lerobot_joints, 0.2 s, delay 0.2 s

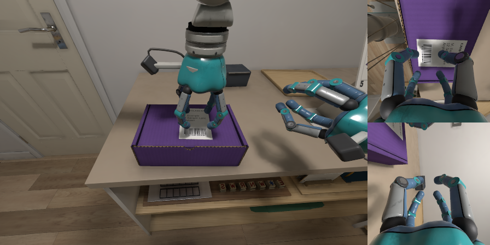R joints 40 70 -96 136 -61 -64 165, 382 -208 170, 90 42 -9, 38 -66 65, 33, tips 0 -23 123, 23 0 123, 0 23 123, -23 0 123. L joints 99 15 -100 89 -84 63 136, 385 -31 124, 3 1 -100, 71 70 3, 54, tips 0 33 123, 34 0 123, 0 -34 124, -33 0 123. Torso joints 501. Base. Head 0 41. Camera 160 0 302, 75 0 -66, 0 -100 0
{"right_j1.pos": 40.2, "right_j2.pos": 69.7, "right_j3.pos": -96.2, "right_j4.pos": 135.9, "right_j5.pos": -61.3, "right_j6.pos": -64.5, "right_j7.pos": 164.8, "right_grip.pos": 26, "right_thumb_x.pos": 0.0, "right_thumb_y.pos": -23.0, "right_thumb_z.pos": 122.9, "right_index_x.pos": 23.1, "right_index_y.pos": 0.0, "right_index_z.pos": 123.1, "right_middle_x.pos": 0.0, "right_middle_y.pos": 23.1, "right_middle_z.pos": 123.2, "right_ring_x.pos": -23.0, "right_ring_y.pos": 0.0, "right_ring_z.pos": 122.9, "left_j1.pos": 98.7, "left_j2.pos": 15.2, "left_j3.pos": -100.1, "left_j4.pos": 89.4, "left_j5.pos": -83.5, "left_j6.pos": 63.1, "left_j7.pos": 135.9, "left_grip.pos": 43, "left_thumb_x.pos": 0.0, "left_thumb_y.pos": 33.3, "left_thumb_z.pos": 123.3, "left_index_x.pos": 34.0, "left_index_y.pos": 0.0, "left_index_z.pos": 122.9, "left_middle_x.pos": 0.0, "left_middle_y.pos": -34.1, "left_middle_z.pos": 123.6, "left_ring_x.pos": -32.6, "left_ring_y.pos": 0.0, "left_ring_z.pos": 122.8, "t1.pos": 501.3, "forward.pos": 0.0, "left.pos": 0.0, "turn_left.pos": 0.0, "pan.pos": 0.0, "tilt.pos": 41.4}

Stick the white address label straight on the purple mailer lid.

{"right_j1.pos": 40.2, "right_j2.pos": 69.7, "right_j3.pos": -96.2, "right_j4.pos": 135.8, "right_j5.pos": -61.3, "right_j6.pos": -64.4, "right_j7.pos": 164.8, "right_grip.pos": 26, "right_thumb_x.pos": 0.0, "right_thumb_y.pos": -22.8, "right_thumb_z.pos": 123.3, "right_index_x.pos": 23.5, "right_index_y.pos": 0.0, "right_index_z.pos": 122.8, "right_middle_x.pos": 0.0, "right_middle_y.pos": 23.4, "right_middle_z.pos": 123.6, "right_ring_x.pos": -22.9, "right_ring_y.pos": 0.0, "right_ring_z.pos": 123.0, "left_j1.pos": 95.8, "left_j2.pos": 13.8, "left_j3.pos": -99.1, "left_j4.pos": 80.2, "left_j5.pos": -80.1, "left_j6.pos": 65.2, "left_j7.pos": 126.7, "left_grip.pos": 42, "left_thumb_x.pos": 0.0, "left_thumb_y.pos": 33.2, "left_thumb_z.pos": 122.9, "left_index_x.pos": 33.3, "left_index_y.pos": 0.0, "left_index_z.pos": 122.8, "left_middle_x.pos": 0.0, "left_middle_y.pos": -33.0, "left_middle_z.pos": 123.5, "left_ring_x.pos": -32.0, "left_ring_y.pos": 0.0, "left_ring_z.pos": 123.0, "t1.pos": 501.2, "forward.pos": -0.1, "left.pos": 0.0, "turn_left.pos": 0.0, "pan.pos": 0.1, "tilt.pos": 41.4}
